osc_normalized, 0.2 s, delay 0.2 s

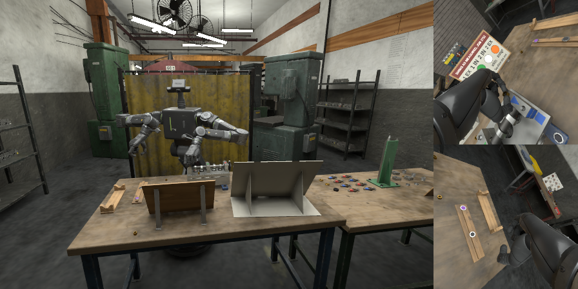R 532 -45 202, -5 -10 -99, 90 -43 0, 18, tips 17 24 107, 17 70 108, 6 43 74, -10 40 66, -22 39 60. L 460 259 138, 6 0 -100, -100 8 -6, 2, tips 18 -34 106, 20 -58 108, 7 -44 65, -10 -40 58, -21 -40 53. Base. Camera 1533 757 590, -92 -28 -26, -29 96 -1

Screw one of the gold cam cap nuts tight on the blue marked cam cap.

[0.000, 0.000, 0.000, 0.000, 0.000, 0.000, 0.63, 0.000, 0.000, 0.000, 0.000, 0.000, 0.000, 0.000, 0.000, 0.000, 0.000, 0.000, 0.000, 0.000, 0.000, 0.000, 0.003, -0.006, -0.003, 0.001, 0.002, -0.242, 1.00, 0.000, -0.016, -0.011, 0.002, 0.016, -0.010, 0.000, 0.000, 0.000, -0.006, -0.003, -0.003, -0.002, -0.006, -0.007, 0.000, 0.000, 0.000]
